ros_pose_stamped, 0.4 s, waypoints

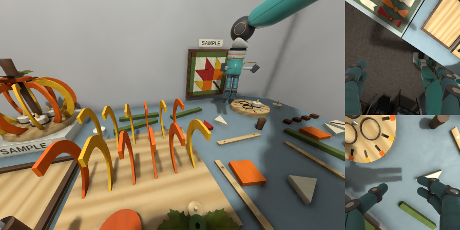R 335 -570 67, 0 0 -100, -46 89 0, 54, tips 0 -36 145, 12 35 147, -12 35 147. L 299 371 316, 0 0 -100, 0 -100 0, 126, tips 0 75 145, 12 -74 147, -12 -74 147. Base. Head -46 29. Camera 171 -65 235, 61 -63 -48, -72 -70 0
right_pose: {position: {x: 0.3349, y: -0.5699, z: 0.0669}, orientation: {x: -0.235, y: 0.972, z: -0.002, w: 0.001}}
right_gripper: {position: 0.0540}
right_thumb: {thumb_x: 0.0000, thumb_y: -0.0361, thumb_z: 0.1455}
right_index: {index_x: 0.0115, index_y: 0.0350, index_z: 0.1467}
right_middle: {middle_x: -0.0115, middle_y: 0.0351, middle_z: 0.1466}
left_pose: {position: {x: 0.2990, y: 0.3706, z: 0.3163}, orientation: {x: 1.000, y: 0.001, z: 0.002, w: 0.000}}
left_gripper: {position: 0.1261}
left_thumb: {thumb_x: 0.0000, thumb_y: 0.0751, thumb_z: 0.1454}
left_index: {index_x: 0.0115, index_y: -0.0740, index_z: 0.1466}
left_middle: {middle_x: -0.0115, middle_y: -0.0740, middle_z: 0.1466}
base: {forward: 0.0000, left: 0.0000, turn_left: 0.000}
head: {pan: -0.799, tilt: 0.499}

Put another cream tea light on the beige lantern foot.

right_pose: {position: {x: 0.4124, y: -0.4406, z: 0.0693}, orientation: {x: -0.191, y: 0.982, z: 0.001, w: -0.001}}
right_gripper: {position: 0.0547}
right_thumb: {thumb_x: 0.0000, thumb_y: -0.0362, thumb_z: 0.1455}
right_index: {index_x: 0.0115, index_y: 0.0353, index_z: 0.1468}
right_middle: {middle_x: -0.0115, middle_y: 0.0355, middle_z: 0.1467}
left_pose: {position: {x: 0.2994, y: 0.3708, z: 0.3163}, orientation: {x: 1.000, y: 0.001, z: 0.002, w: 0.001}}
base: {forward: -0.0003, left: -0.0001, turn_left: 0.000}
